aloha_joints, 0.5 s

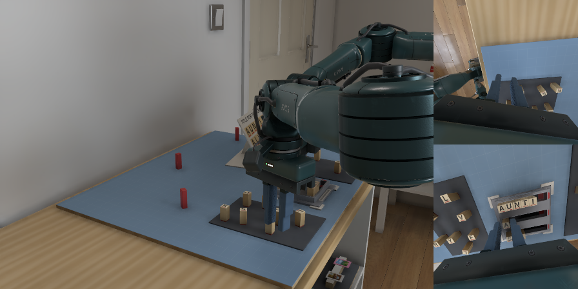R joints 92 5 -105 82 -86 75 -103, 446 44 853, 0 0 -100, 0 -100 0, 21. L joints 89 65 -98 118 86 -83 125, 394 274 879, 0 0 -100, 95 -31 0, 21. Torso joints 354. Base. Camera 152 860 1222, 50 -81 -31, -85 -52 -1
[1.560, 1.133, -1.702, 2.062, 1.496, -1.445, 2.190, 0.19, 1.607, 0.081, -1.836, 1.440, -1.502, 1.316, -1.797, 0.19, 0.354, 0.000, 0.000, 0.000]

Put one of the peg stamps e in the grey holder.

[1.560, 1.132, -1.702, 2.062, 1.496, -1.446, 2.190, 0.19, 1.674, 0.256, -1.802, 1.552, -1.468, 1.368, -1.868, 0.19, 0.354, 0.000, 0.000, 0.000]
